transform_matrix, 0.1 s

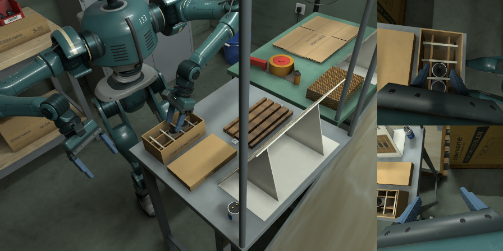R 461 -333 173, 48 19 -86, 35 -94 -1, 95. L 394 -36 91, -1 -45 -90, -100 4 0, 49. Base. Camera 1169 -436 890, -63 37 -69, 59 80 -11
right matrix: 0.806 0.349 0.477 0.461 0.295 -0.937 0.188 -0.333 0.513 -0.011 -0.858 0.173; gripper: 0.095
left matrix: -0.036 -0.999 -0.014 0.394 -0.895 0.038 -0.445 -0.036 0.445 -0.004 -0.895 0.091; gripper: 0.049
base: 0.000 0.000 0.000

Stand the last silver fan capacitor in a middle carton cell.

right matrix: 0.778 0.403 0.483 0.499 0.337 -0.915 0.221 -0.330 0.531 -0.009 -0.848 0.162; gripper: 0.059
left matrix: 0.060 -0.998 0.037 0.399 -0.891 -0.070 -0.449 -0.024 0.450 -0.006 -0.893 0.118; gripper: 0.056
